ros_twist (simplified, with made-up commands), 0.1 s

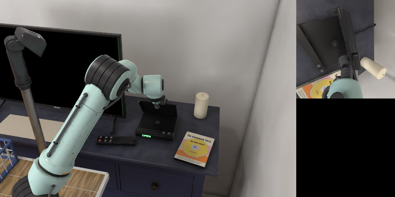R 499 554 139, 0 49 -87, 0 87 49, 40. Camera 693 -474 882, -19 81 -56, 97 22 0

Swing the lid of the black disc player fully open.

twist: {linear: {x: -0.004, y: 0.143, z: 0.077}, angular: {x: -0.09, y: -0.01, z: -0.01}}
gripper: {position: 0.040}
